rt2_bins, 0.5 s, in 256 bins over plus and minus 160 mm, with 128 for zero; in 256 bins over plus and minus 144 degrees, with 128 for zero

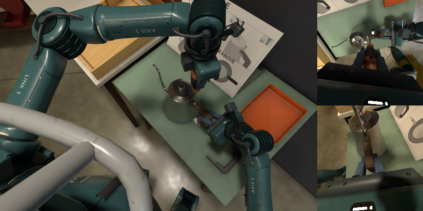R 437 -80 122, 32 72 -61, 92 -40 0, 22. L 457 -30 313, 0 0 -100, -77 -64 0, 31. Base. Camera 181 -96 782, 32 26 -91, 42 -90 -11

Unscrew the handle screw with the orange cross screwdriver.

0 128 128 128 128 128 128 255 131 128 128 128 128 72 255 128 128 128
